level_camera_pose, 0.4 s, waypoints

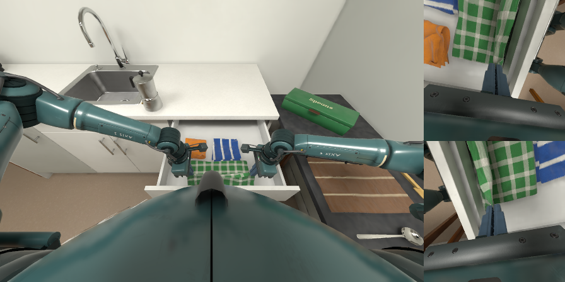R 169 530 258, -17 98 2, 1 -2 100, 2. L -86 522 257, 18 98 1, 0 2 -100, 2. Base. Head 0 52. Camera 1416, 0 78 62, 100 0 0
R542633315483598502501498600002 L478630314518598501500502400002 B500500500 E500500

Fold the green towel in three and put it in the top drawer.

R542642329485597481501520598000 L479641329515597481500480402002
